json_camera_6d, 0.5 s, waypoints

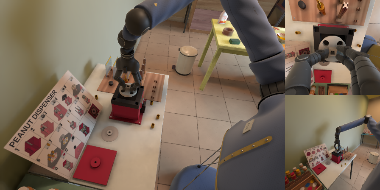R -76 -49 834, -5 68 73, 98 17 -9, 19, tips 0 -21 176, 15 20 178, -15 20 178. Base. Camera 788, 5 -67 -74
{"arm": {"position": [-0.076, -0.049, 0.834], "rotation": [0.190, -0.713, 0.675, 0.980, 0.174, -0.092], "gripper": 0.019, "thumb": [0.000, -0.021, 0.176], "index": [0.015, 0.020, 0.178], "middle": [-0.015, 0.020, 0.178]}, "base": [0.000, 0.000, 0.000]}

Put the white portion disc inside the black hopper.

{"arm": {"position": [-0.077, -0.041, 0.844], "rotation": [0.199, -0.710, 0.676, 0.979, 0.168, -0.111], "gripper": 0.004, "thumb": [0.000, -0.013, 0.173], "index": [0.015, 0.014, 0.175], "middle": [-0.015, 0.014, 0.176]}, "base": [0.000, 0.000, 0.000]}
